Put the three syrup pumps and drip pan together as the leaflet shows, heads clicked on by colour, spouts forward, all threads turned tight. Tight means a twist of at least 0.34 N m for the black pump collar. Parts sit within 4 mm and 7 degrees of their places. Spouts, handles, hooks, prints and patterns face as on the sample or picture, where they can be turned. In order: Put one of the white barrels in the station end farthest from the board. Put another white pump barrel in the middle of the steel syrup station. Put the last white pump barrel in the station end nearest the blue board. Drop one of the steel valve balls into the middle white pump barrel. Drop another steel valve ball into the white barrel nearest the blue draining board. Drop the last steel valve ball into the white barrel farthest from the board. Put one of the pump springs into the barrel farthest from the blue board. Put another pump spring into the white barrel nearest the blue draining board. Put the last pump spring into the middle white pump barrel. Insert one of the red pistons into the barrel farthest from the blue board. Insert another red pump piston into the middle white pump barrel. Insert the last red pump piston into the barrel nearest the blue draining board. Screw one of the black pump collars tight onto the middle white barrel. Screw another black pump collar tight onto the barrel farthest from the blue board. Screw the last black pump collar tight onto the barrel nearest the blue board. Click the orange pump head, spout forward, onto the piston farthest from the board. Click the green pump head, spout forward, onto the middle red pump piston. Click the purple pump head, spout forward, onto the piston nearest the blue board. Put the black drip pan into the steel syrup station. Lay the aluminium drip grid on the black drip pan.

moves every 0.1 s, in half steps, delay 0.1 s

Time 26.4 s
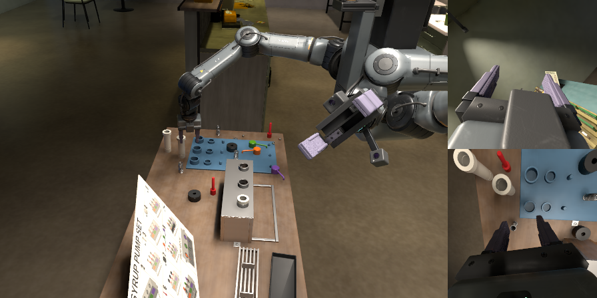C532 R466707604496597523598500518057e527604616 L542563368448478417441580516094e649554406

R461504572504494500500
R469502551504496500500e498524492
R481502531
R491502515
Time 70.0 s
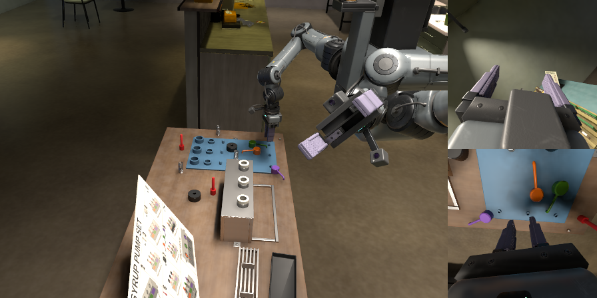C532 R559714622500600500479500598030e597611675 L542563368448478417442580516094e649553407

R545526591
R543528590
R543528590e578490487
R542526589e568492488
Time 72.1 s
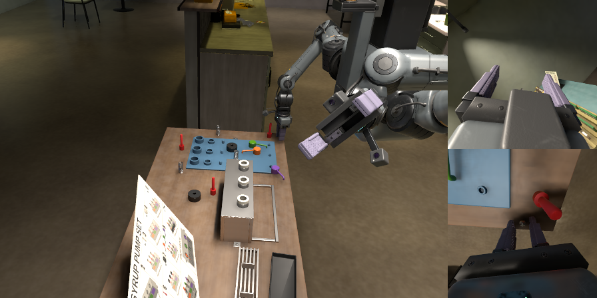C532 R578740665500600500479500598030e619607676 L542563368448478417441580516094e649553407

R502510501
hold
hold
R498500499500500500479
hold
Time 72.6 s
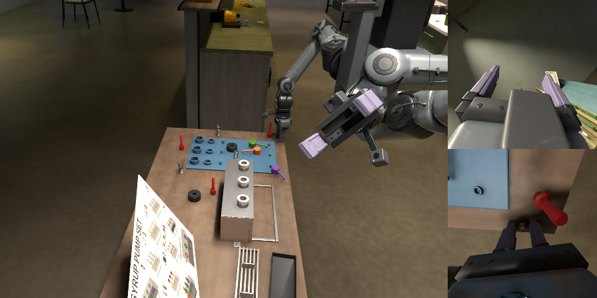C532 R579741665500600500479500598030e617607676 L542563368448478417441580516094e649553407

Re493496503
hold
hold
hold
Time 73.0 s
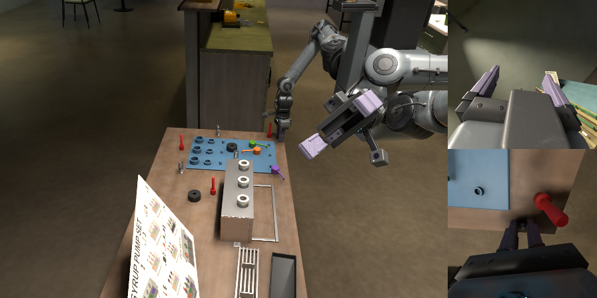C532 R578741665500600500479500598013e616607676 L542563368448478417441580516094e649553407

hold
hold
R500490500500500500497
R499478497500500500497e510484499 Le500500500
R497464486500500500497e511476497
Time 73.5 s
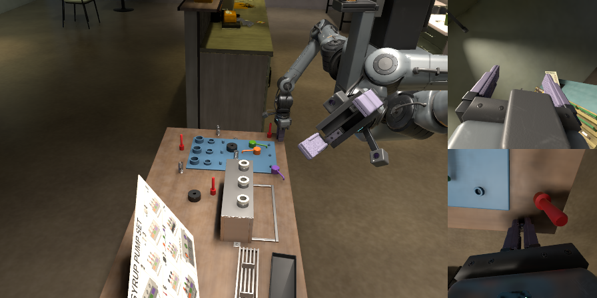C532 R578740665500600500479500598012e617606676 L542563368448478417441580516094e649553407

R492456471500500500497
R481460446500500500505
R473468425
R467472409
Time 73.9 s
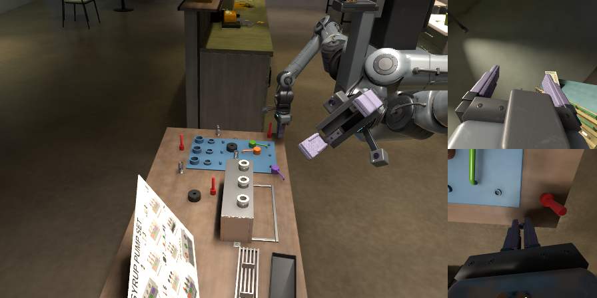C532 R577732658500600500479500598012e619603675 L542563368448478417441580516094e649553407

R465472404
R466472402
R466472402
R466472402
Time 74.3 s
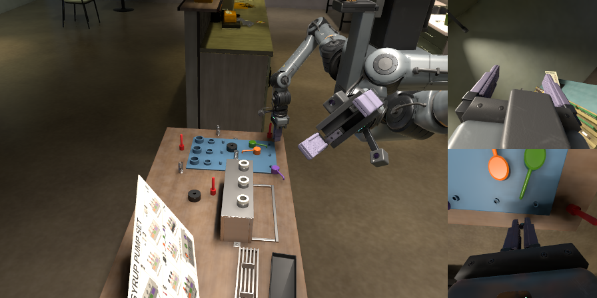C532 R568725634500600500479500598012e605607676 L542563368448478417441580516094e649553407

R466472402
R466472402
R466472402e382528467
R466472402e373520455
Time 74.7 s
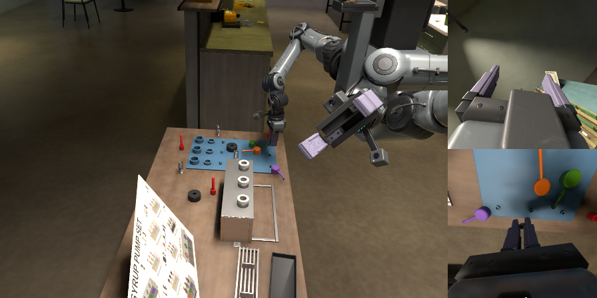C532 R562719615500600500479500598012e589612674 L542563368448478417441580516094e649553407

R466470402e370512441
R466472402e372506429
R468472403e381500418
R466472402e391492410
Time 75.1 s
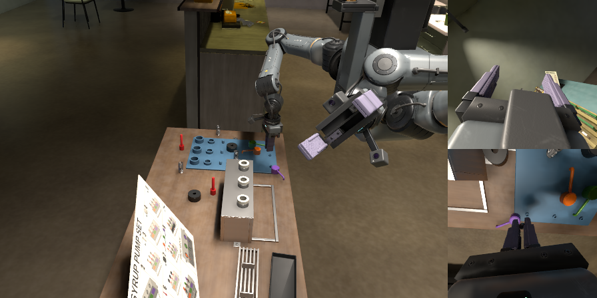C532 R555713594500600500479500598012e561615661 L542563368448478417441580516094e649553407

R466472402e401480402
R466470402e410462394
R467470400e425458393 Le500506496
R467474400e438454391 Le499508494
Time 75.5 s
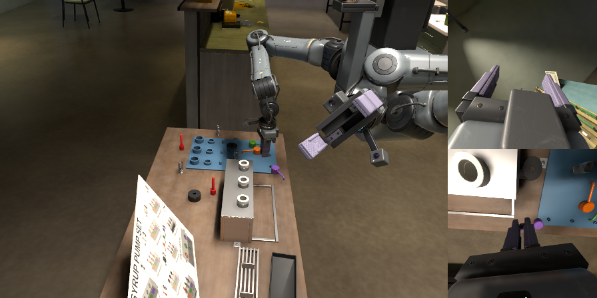C532 R546705569500600500479500598012e534608633 L542563368448478417441580516094e649554406

R466478402e453464394
R465480401e464476403
R466482399
R466486399
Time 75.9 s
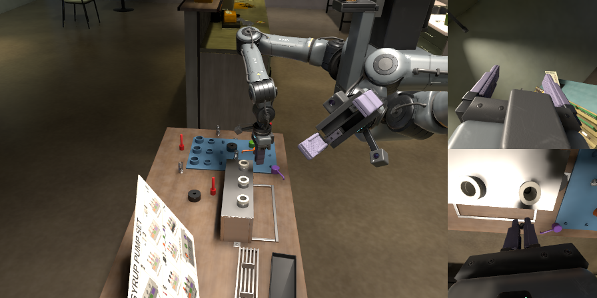C532 R540701550500600500479500598012e527603616 L542563368448478417441579516094e649554406

R466492399e486476400
R466494399e494472395
R464496398e498490403
R466502402e503504411
